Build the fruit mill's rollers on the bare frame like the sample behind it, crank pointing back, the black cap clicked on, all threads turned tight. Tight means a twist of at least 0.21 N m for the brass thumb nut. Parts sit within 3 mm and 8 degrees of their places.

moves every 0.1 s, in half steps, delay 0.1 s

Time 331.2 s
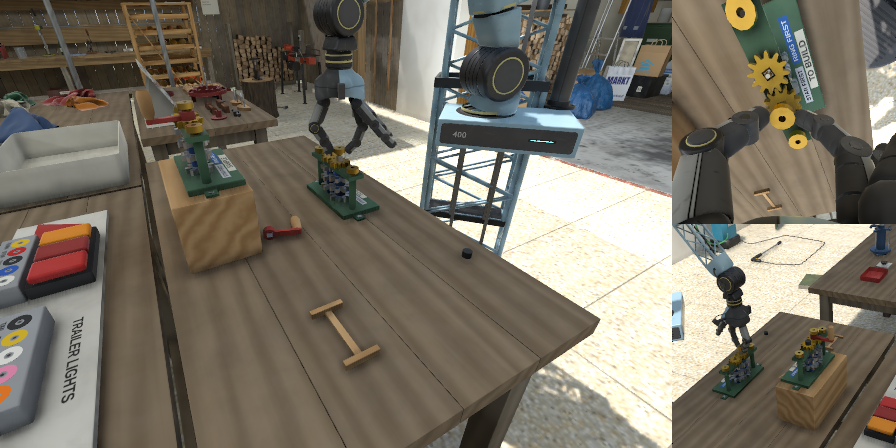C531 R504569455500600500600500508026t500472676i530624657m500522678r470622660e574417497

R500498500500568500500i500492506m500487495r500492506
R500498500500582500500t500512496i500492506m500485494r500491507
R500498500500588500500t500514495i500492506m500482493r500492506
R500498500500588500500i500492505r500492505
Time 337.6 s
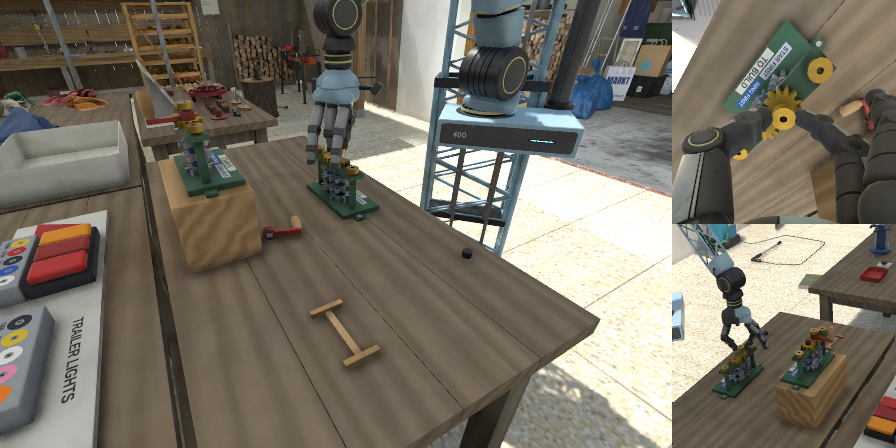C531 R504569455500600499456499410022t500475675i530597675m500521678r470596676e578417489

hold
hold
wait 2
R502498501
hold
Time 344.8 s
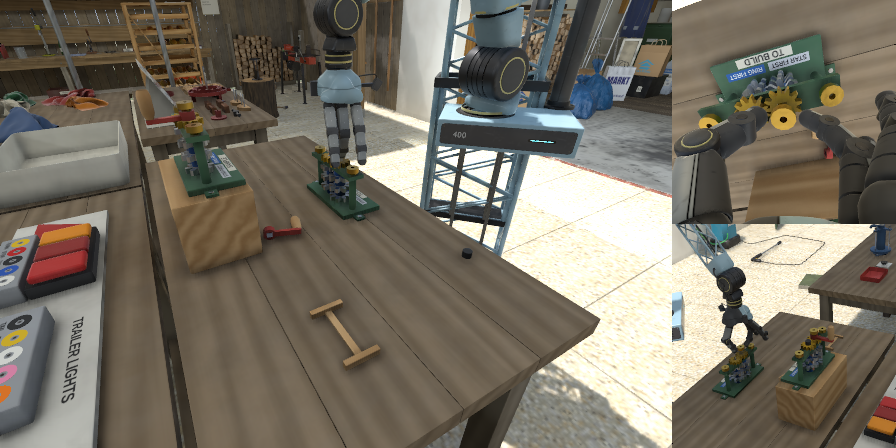C531 R504569455500600500529500404037t500468675i530609669m500529678r470608670e577417492

R500500500500412500500t500501500i500512491r500512491
R500500500500412500500r500507494
R503500499500412500500i500505496r500504496
R503500499500412500500r500502498
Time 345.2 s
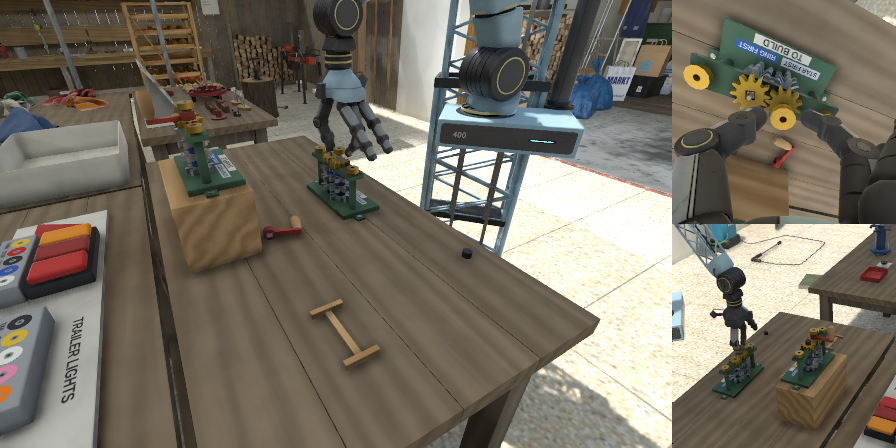C531 R504569455500600500580500440038t500468676i530623658m500529678r470622659e575417494

R500500500500410500500
R500500500500408500500r500501499
R500500500500416500500
R500500500500450500500
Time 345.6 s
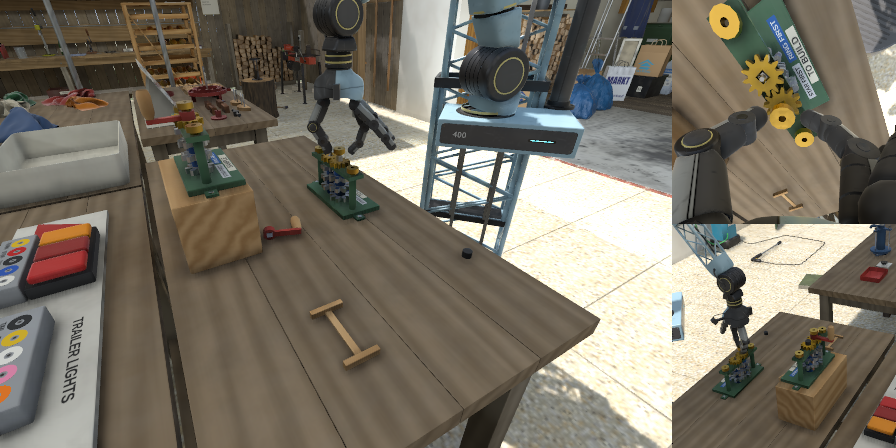C531 R504569455500600500600500501037t500469676i530624657m500529678r470624657e574417496

R500500500500482500500
hold
hold
R500500500500502500500t500501500m500498500
R500500500500504500500t500504500m500495500
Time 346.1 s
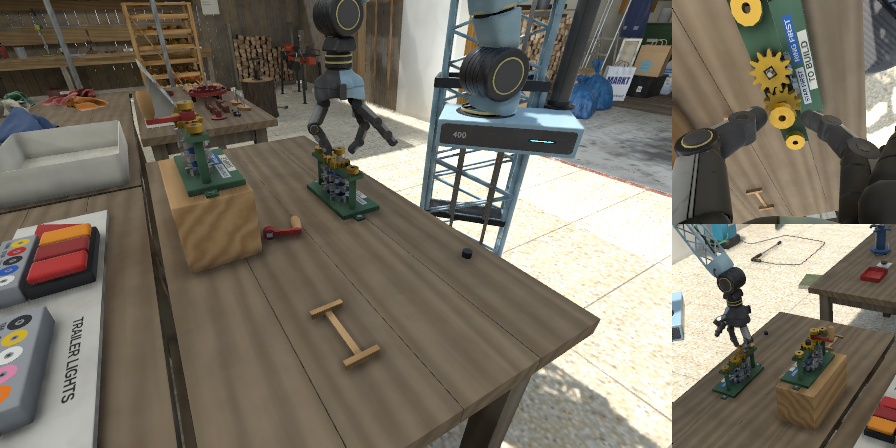C531 R504569455500600500599500516037t500469676i530624657m500529678r470624657e574417497

R500498500500506500500
R500498500500506500500t500504500m500496500
R500500500500506500500t500504500m500496500
R500500500500508500500t500501500m500496500
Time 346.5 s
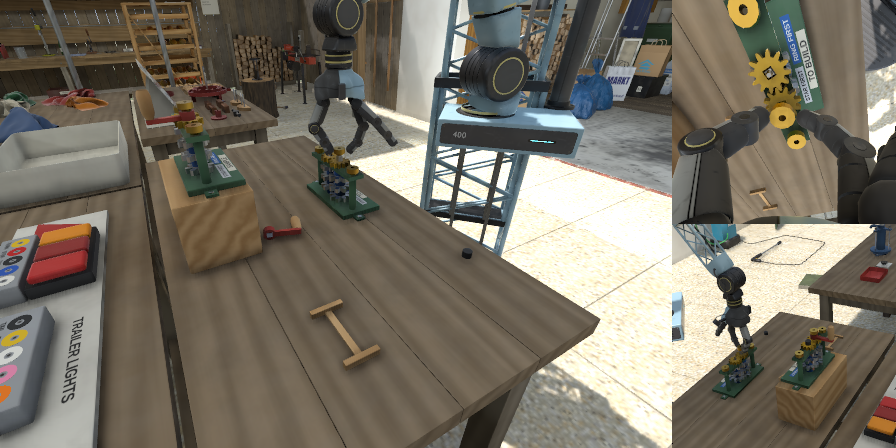C531 R504569455500600500599500512029t500472676i530624657m500525678r470624657e574417497

R502500501500526500500t500499500m500496500
R502500501500546500500t500500501m500499500
R500500500500568500500t500506499i500498501m500493498r500498502
R500500500500582500500t500512497i500493506m500486495r500495504
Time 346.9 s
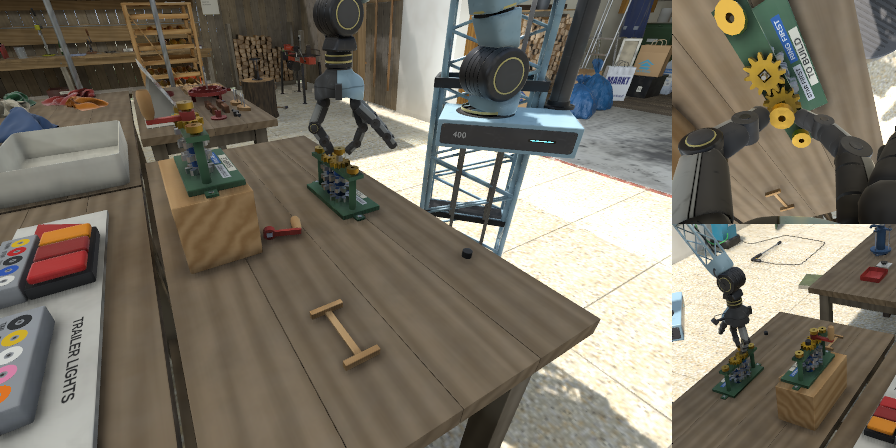C531 R504569455500600500600500494027t500472676i530624657m500522678r470624657e574417496

R500500500500588500500t500515495i500492506m500481492r500493506
R500500500500588500500i500492506r500492506
R500500500500588500500t500515495i500492506m500481493r500492506
R499498502500588500500i500492505r500492506
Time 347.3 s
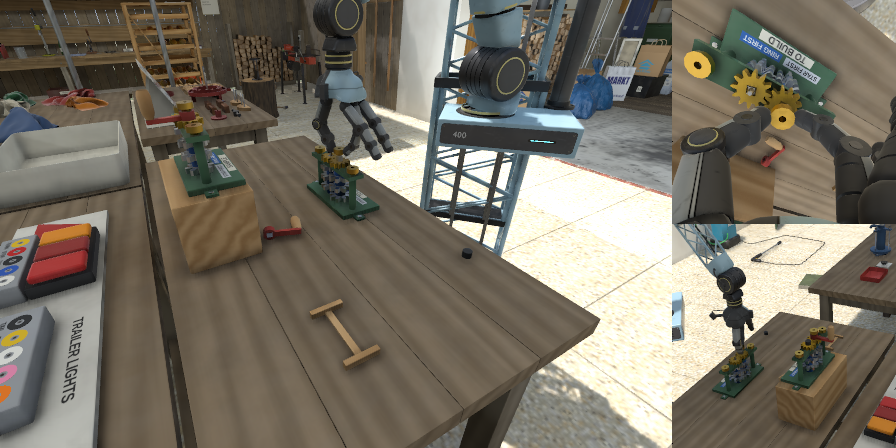C531 R504569455500600500579500438023t500474676i530616664m500520677r470618662e575417494

R501498503500588500500i500492505r500492505
R502500501500590500500i500492505m500480492r500492505
R502500501500590500500i500492505r500492505
R502498501501588498500i500492505r500492505
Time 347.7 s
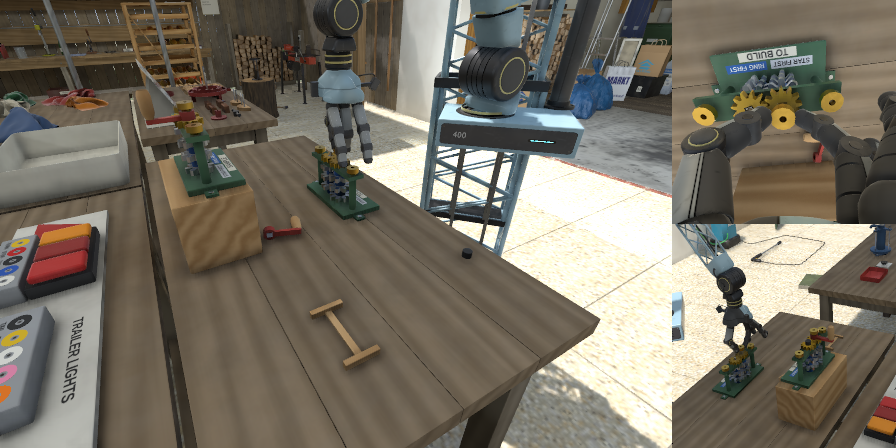C531 R504569455500600499526499403023t500475676i530607670m500521678r470608669e577417492

R502498501501588498500i500491504r500492504
R502500501500588500500r500492504
R502498501502584501500
R502498501500554500500
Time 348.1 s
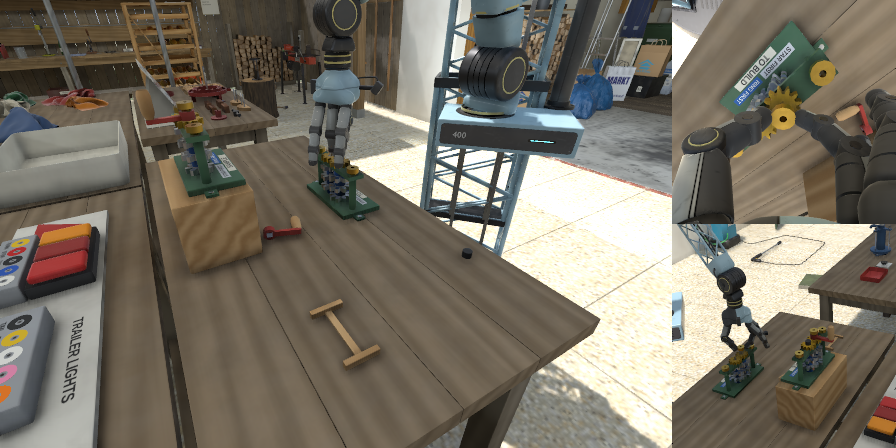C531 R504569455500600499463499407023t500475676i530596675m500521678r470598675e577417489

hold
R502498501500502500500
hold
hold
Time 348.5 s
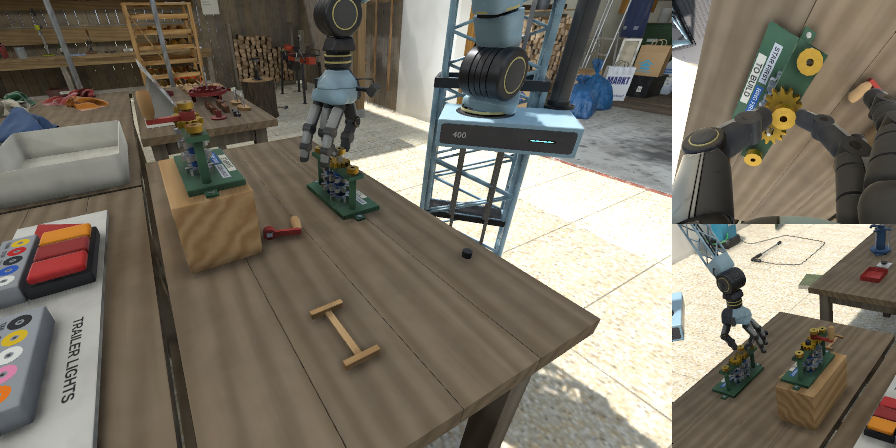C531 R503569455500600499442499419023t500475676i530595676m500521678r470595676e578417488

R502498501500496500500t500510497i500500501m500484495
R502498501500490500500t500503499i500500501m500494498
R502498501501470498500t500499500i500499500m500501500
R503500499501446498500i500499500
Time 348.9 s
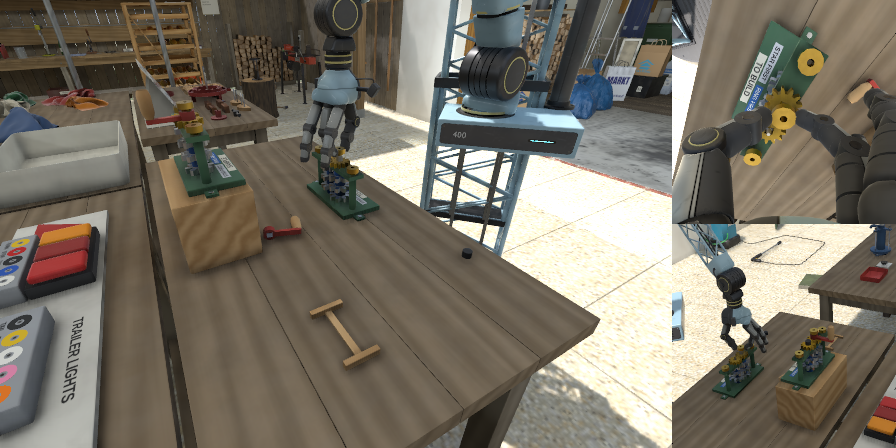C531 R504569455499600500444499417024t500475676i530596676m500522678r470595676e578417489

R500500500500426500500t500499500i500500499
R500500500500416500500t500499500m500500499
R500500500500412500500t500496500i500503499m500503500r500502499
R500500500500410500500t500494500i500511495m500506500r500511494
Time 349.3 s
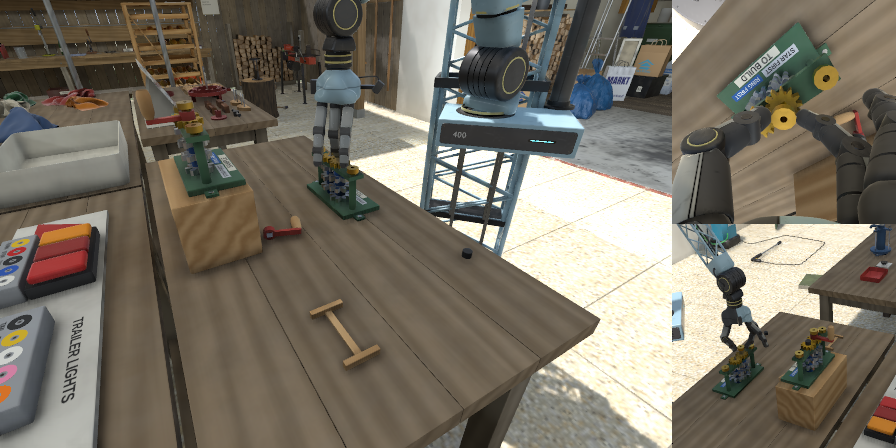C531 R504569455500600500488500401027t500473676i530594676m500524678r470595676e577417490

R502500501500410500500t500494500i500516491r500517491
R502500501500412500500t500497500i500516490m500503500r500516490
R501500498500412500500t500500499i500515490r500516489
R500500500500412500500t500501500i500511493r500513490
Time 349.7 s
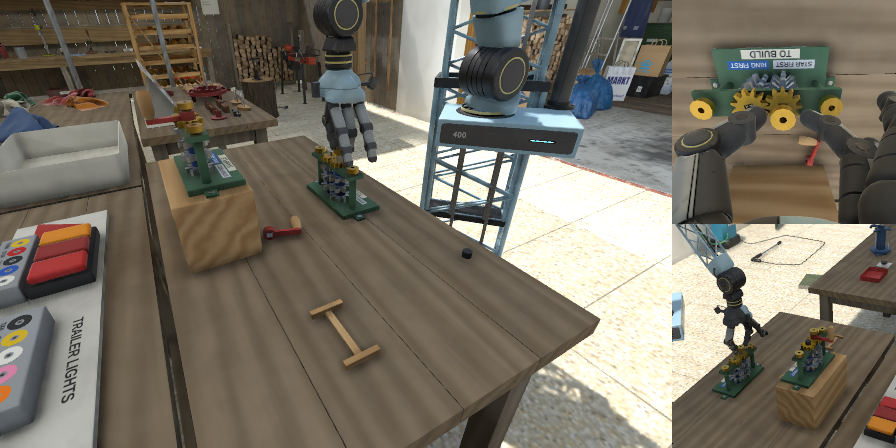C531 R504569455500600500550500414038t500468676i530609668m500529678r470610668e576417492

R500500500500412500500i500508494
R500500500500412500500i500506495r500505496
R501500498500410500500
R502500501500408500500r500501499e492500518
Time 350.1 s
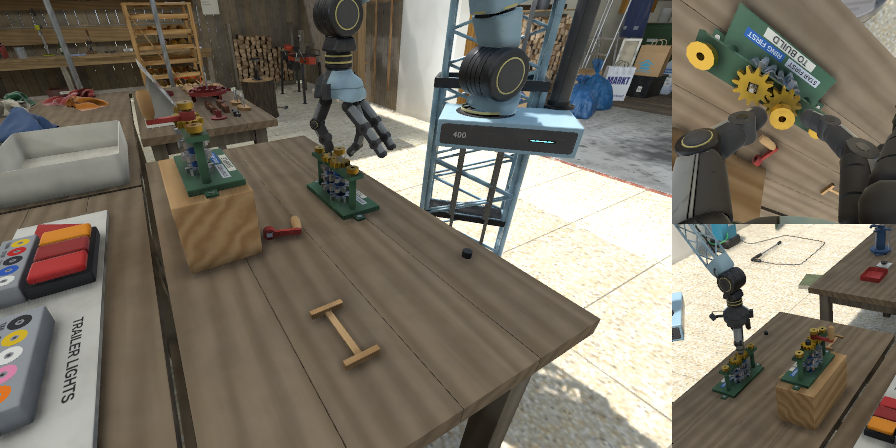C531 R504569455500600500592500461038t500468676i530622659m500529678r470623658e575417494

R502500501500416500500
R500500500500450500500
R501500498500482500500r500503497
hold
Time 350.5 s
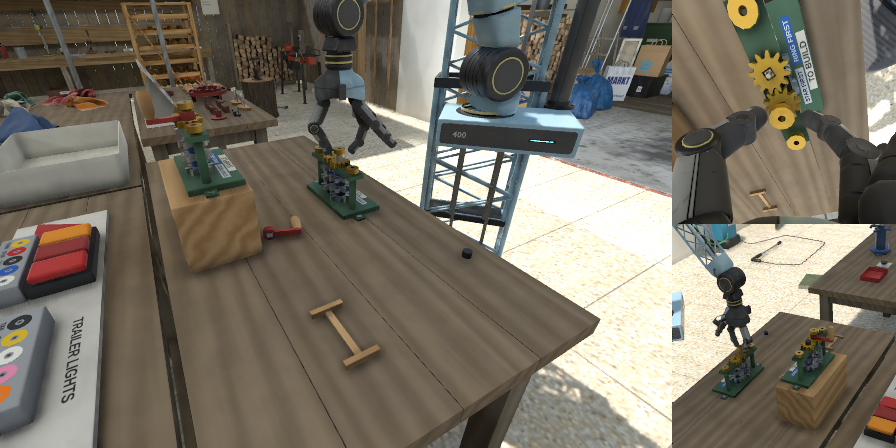C531 R504569455500600500599500515037t500468676i530624657m500529678r470622660e574417497

hold
R500500500500502500500t500502500m500498500r500503497
R500500500500504500500t500505500m500495500
R500500500500506500500t500505500m500495500
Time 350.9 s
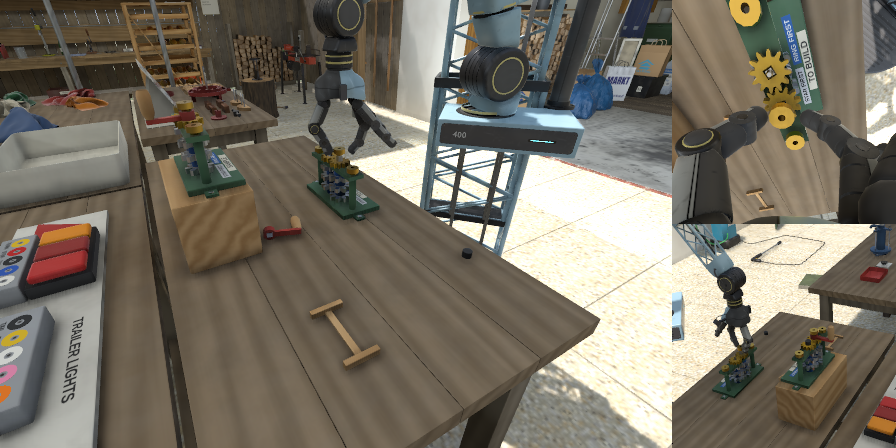C531 R504569455500600500599500515036t500469676i530624657m500528678r470622660e574417497

R500500500500506500500t500505500m500495500
R500500500500506500500t500500499m500495500
R500500500500508500500t500499500m500495500
R500500500500524500500m500495500
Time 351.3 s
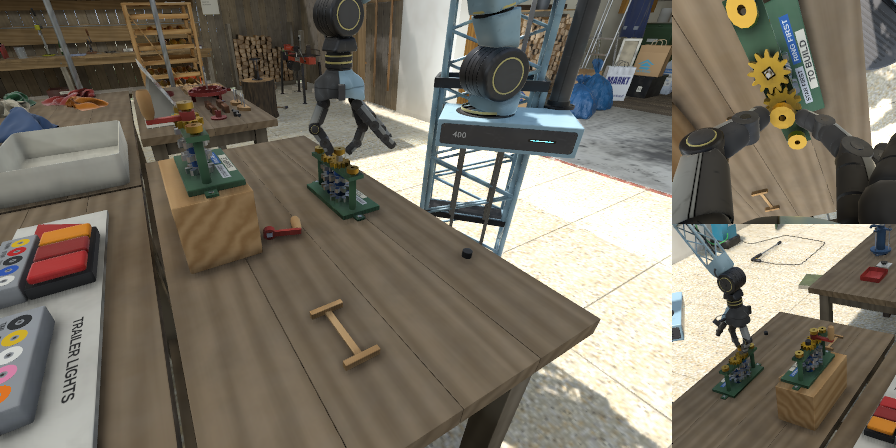C531 R504569455500600500599500511027t500472676i530624657m500522678r470621660e574417497

R499500502500546500500t500511497i500498502m500486495r500502498
R499500502500568500500t500520493i500493506m500474488r500498502
R500498500500582500500t500528489m500463480r500494505
R500498500500588500500t500530487i500492506m500458476r500492506
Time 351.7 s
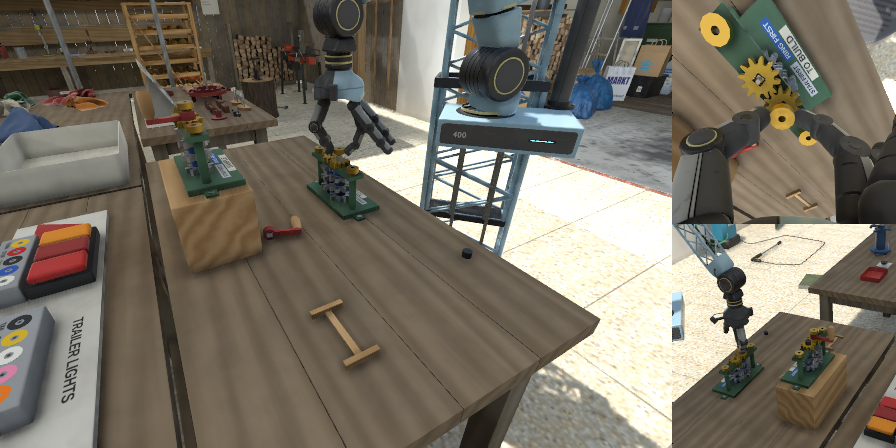C531 R504569455500600500597500474024t500473676i530620661m500520678r470619662e574417496

R499498502500590500500i500492506r500492506
R501498503500590500500i500492506r500494504
R501498503500590500500i500492505r500494504
R501498503500590500500i500492505r500494504
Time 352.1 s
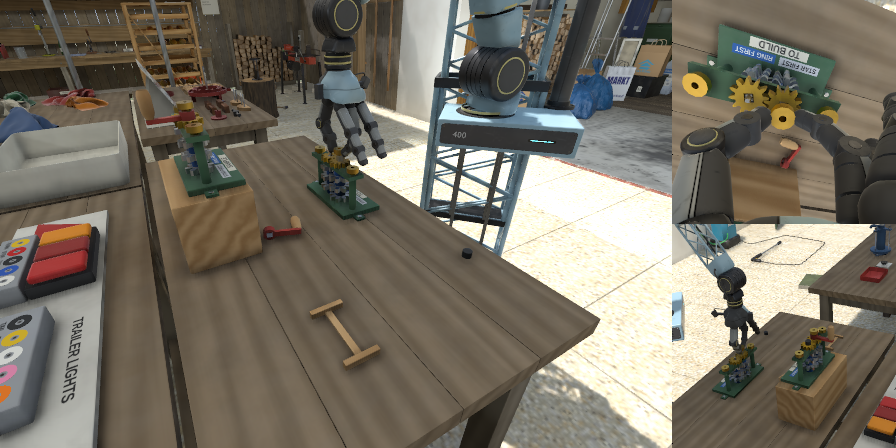C531 R504570455500600500562500421022t500475675i530611668m500520678r470610669e575417494

R501498503500588500500i500492505r500494503
R504498502500588500500i500492505r500496502
R504498502502590501500i500494503r500497502
R504498502502590501500i500497501r500495503
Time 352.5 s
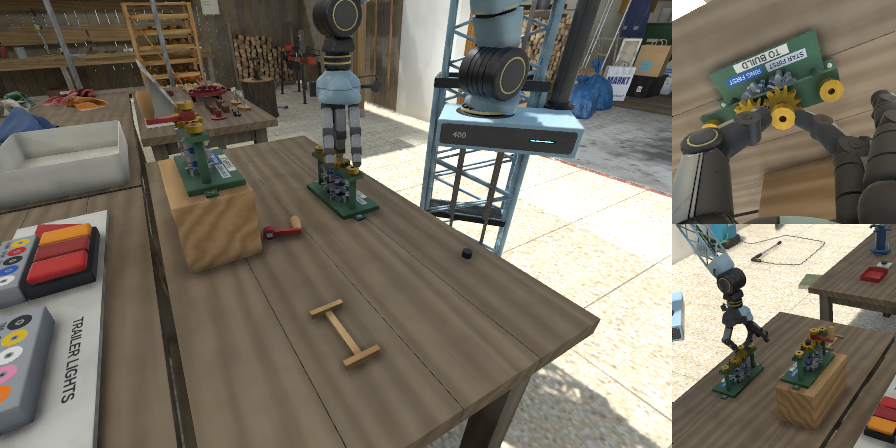C531 R503570455500600499503499400022t500475675i530601674m500520678r470604672e576417491

R504496502500590500500i500498500r500496502
R504496502500584500500i500497501r500499500
R504498502501554498500i500496502r500499500
Rr500498501
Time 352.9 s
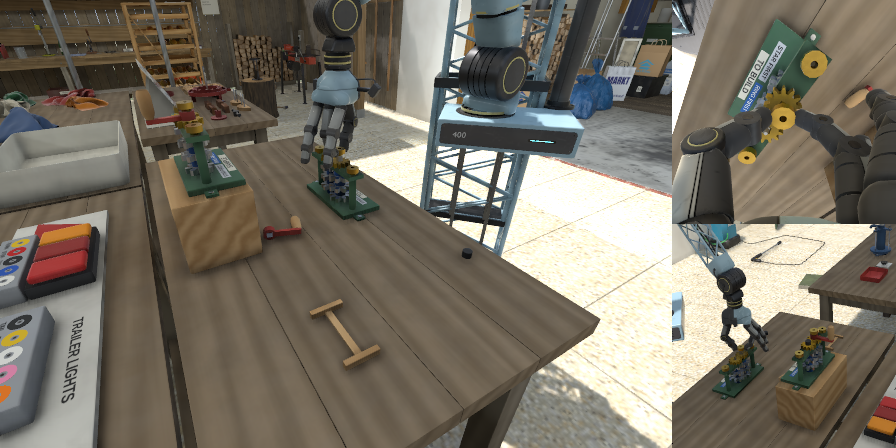C531 R503570455500600500445500416022t500475675i530597675m500520678r470600674e577417489

R504496502500502500500
R504496500r500497501
hold
Rt500521492m500467484r500499500
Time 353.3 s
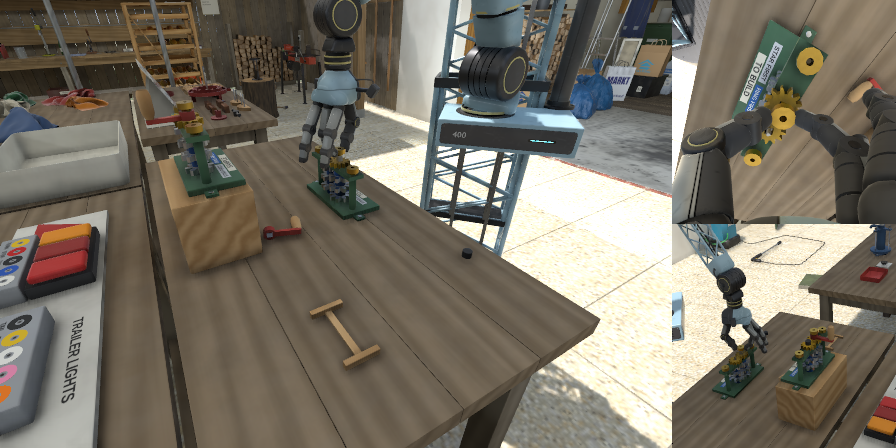C531 R503570455500600500442499418022t500475675i530595677m500520678r470596676e577417489

R504496500501498498500t500507498m500488496r500501500
R504498500501494498500t500499500m500500501r500502500
R504498500500488500500m500500499
R503498499500478500500m500500499
R502500501500452500500t500499500
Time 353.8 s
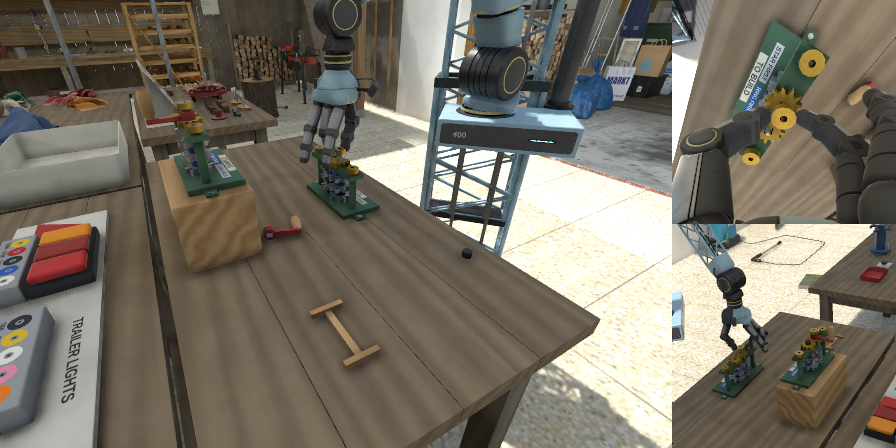C531 R504569455500600500447500415027t500473676i530595677m500524679r470599675e578417489

R500500500500426500500t500497500m500501500
R502500501500412500500t500494500i500510495m500505500r500508495
R500498500500408500500i500517491m500506500r500517489
R500500500500410500500t500497500i500523486m500504500r500518488
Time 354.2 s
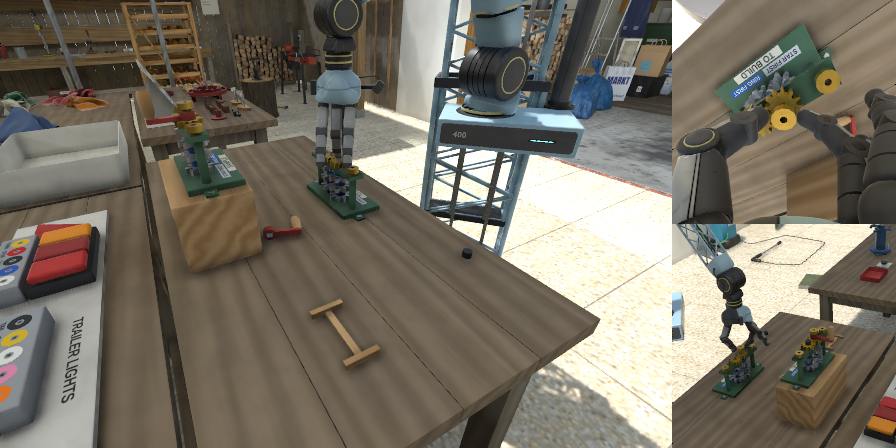C531 R504569455500600500496500400034t500469676i530600674m500526678r470602673e577417491

R500500500500410500500t500501500r500514490
R502500501500410500500t500501500i500510492r500511491
R500500500500410500500i500506494
R500500500500410500500i500505496r500505496
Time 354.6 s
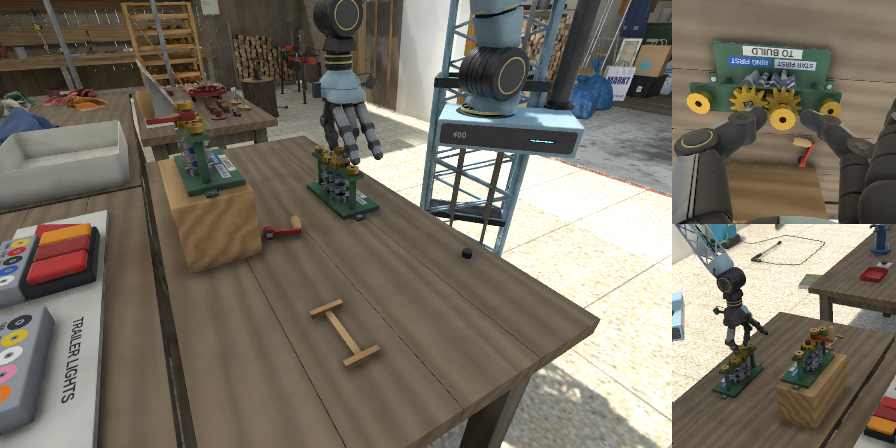C531 R504569455500600500558500418037t500469676i530619662m500529678r470621660e576417493

R500500500500426500500i500503497
R500500500500460500500i500503497r500501499
Ri500505496
Ri500507494
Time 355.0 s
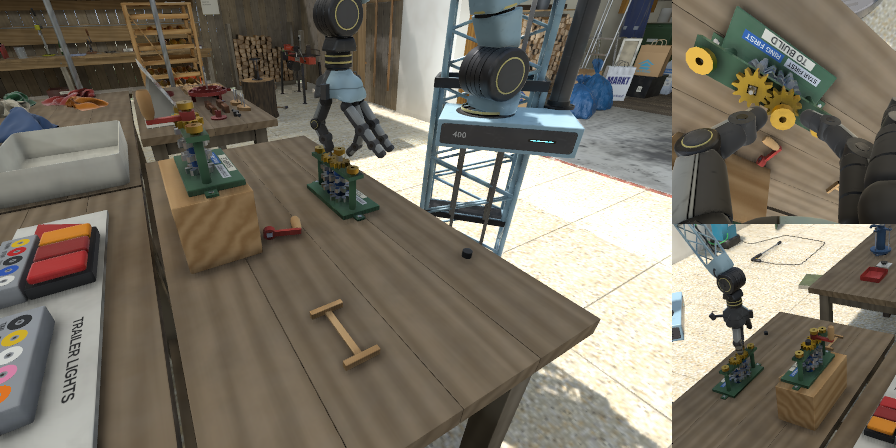C531 R504569455500600500586500450037t500469676i530618663m500529678r470624658e575417494

Rr500504497
Rt500503500m500496500r500503497
R501500498500504500500t500505500m500495500
Rm500495500r500501499
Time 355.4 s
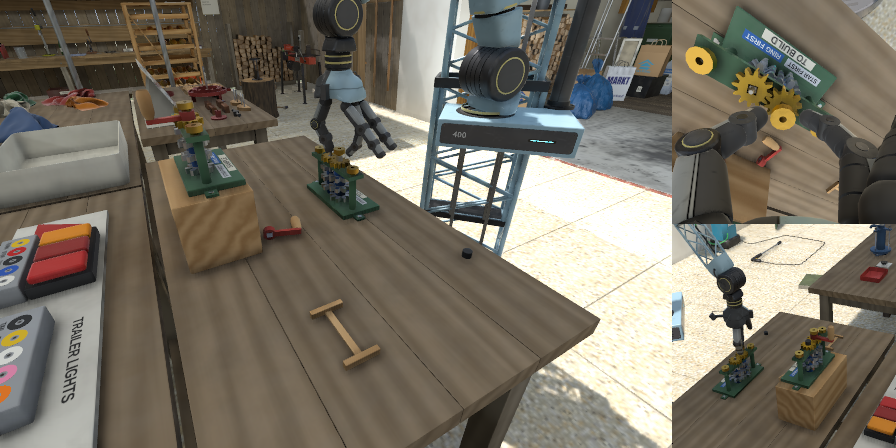C531 R504569455500600500586500449034t500470676i530624657m500527678r470624658e575417494

R501500498500504500500t500504500m500495500
R500498500500506500500t500499500m500495500
R500500500500506500500t500499500m500495500
R500500500500508500500t500504499m500493498r500499501
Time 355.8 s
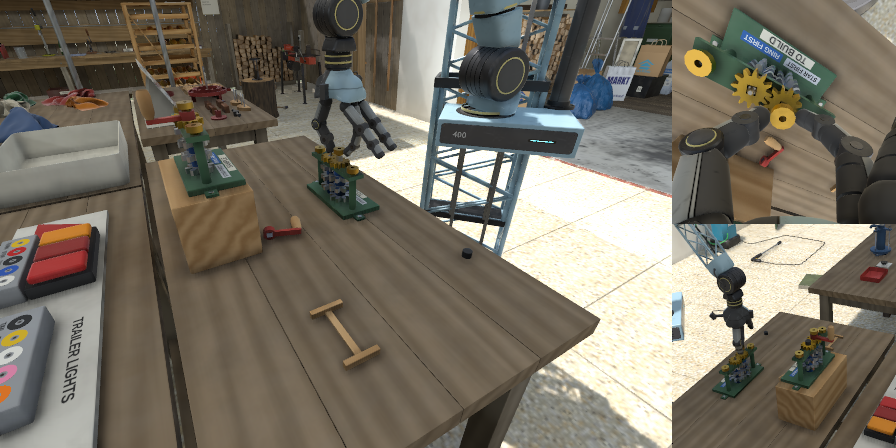C531 R504569455500600500584500446028t500472676i530625657m500522679r470625657e575417494

R500500500500512500500t500517495i500497503m500477490r500494505
R500500500500530500500t500526490i500493506m500464481r500493506
R500498500500560500500t500527489i500491508m500461479r500492506
R500498500500582500500t500528487i500492506m500459476r500492506
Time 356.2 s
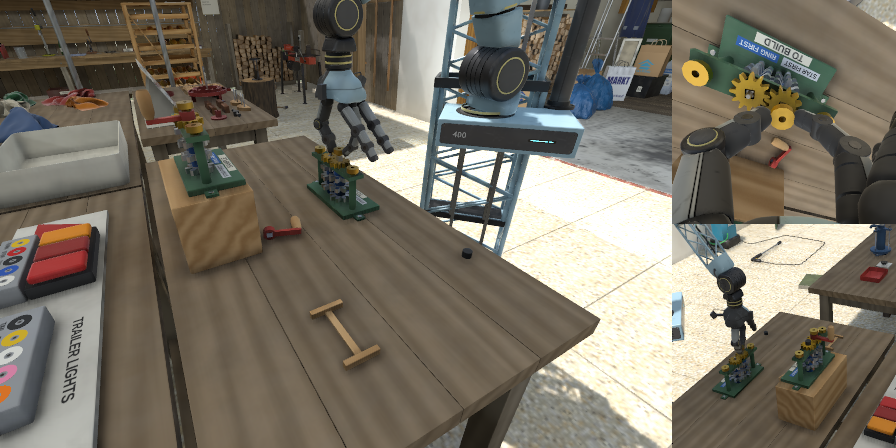C531 R504569455500600500574500433022t500474675i530620661m500520677r470619661e575417494

R500498500500590500500i500492506r500492506
R500498500500592500500i500493505m500459477r500492505
R499498502500594500500t500524490i500497502m500464481r500492505
R499498502500594500500t500522491m500467483r500492505
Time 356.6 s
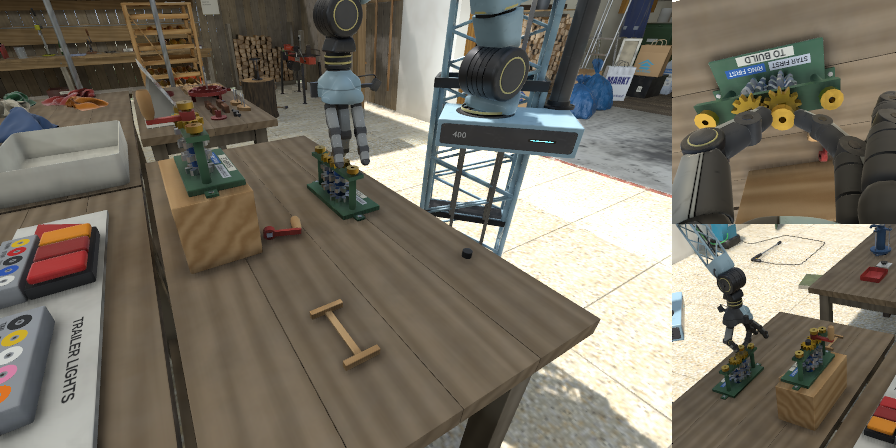C531 R504570455500600500519499402021t500475675i530607671m500519677r470609669e576417492

R499498502502594501500t500524490m500463480r500492505
R502498501502594501500t500527488m500458477r500492505
R497498501500584500500r500493503
R491498505500550500500
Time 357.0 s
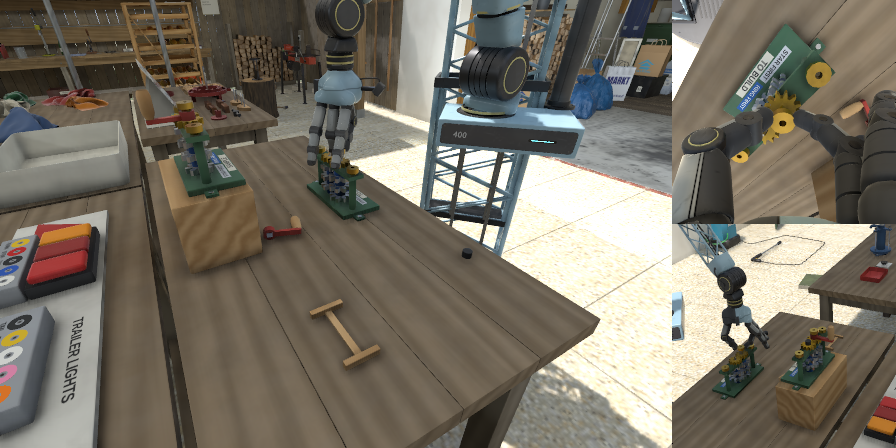C531 R505569454500600500455500411020t500476675i530605672m500520677r470600674e578417489

Rm500459477r500497501
hold
hold
Rt500517493i500502499m500471487r500499500
R496498505500496500500t500504499i500501500m500493498r500500499
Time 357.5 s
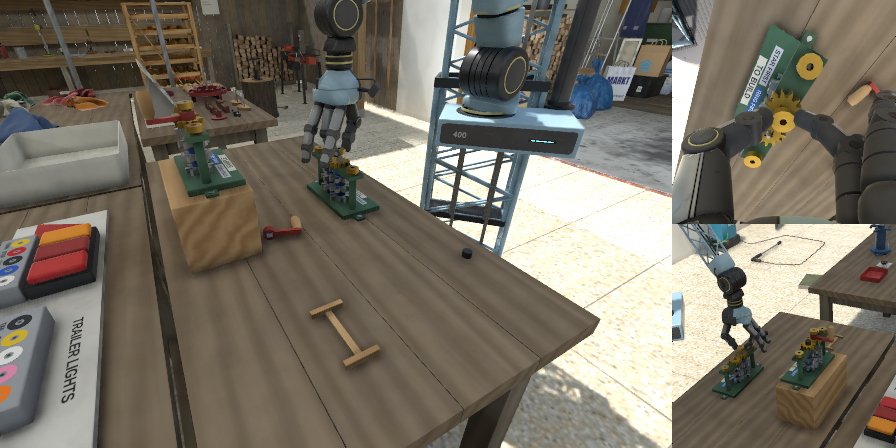C531 R504569454500600500443500418021t500476675i530605672m500520677r470596676e578417488

R496498505500490500500t500499500m500500501r500501500
R496500505500478500500m500501500
R497500503502452501500
R499500502502426501500t500499500m500500499
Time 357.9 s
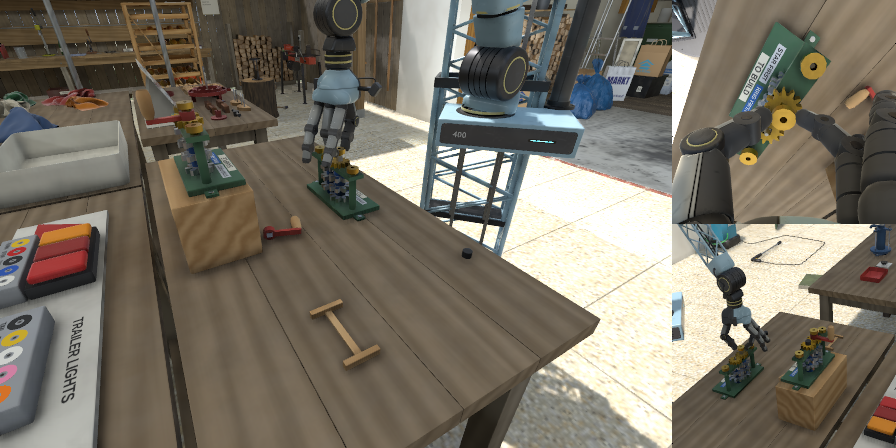C531 R504569455500600500452500412025t500474675i530605672m500523678r470597675e578417489

R500500500500412500500t500496500i500502499m500502499r500501499
R500500500500410500500t500494500i500509494m500505499r500512493
R501500498500410500500t500493500i500512492m500506499r500517490
R502500501500410500500t500497500i500508494m500504500r500520488
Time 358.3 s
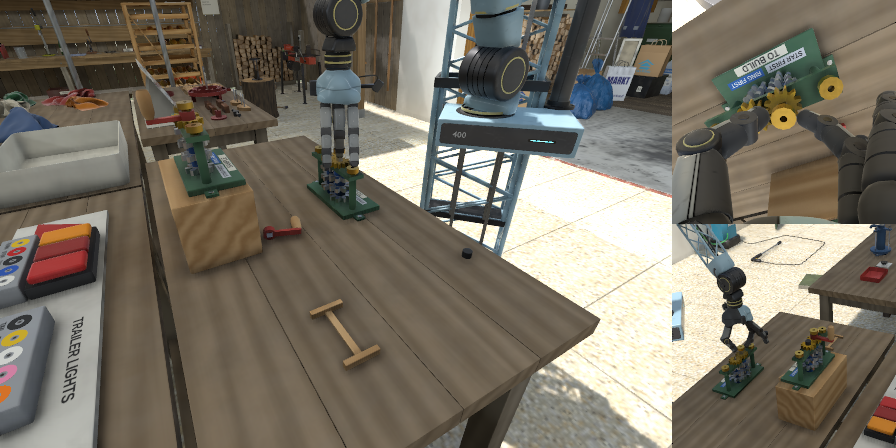C531 R504569455500600500512500401033t500470675i530610669m500526677r470603672e577417491

R499500502500418500500t500500501i500506495m500501501r500516489
R500500500500450500500i500505496m500500501r500510492
R501500498500482500500i500506495r500505495
Rt500501500r500503497
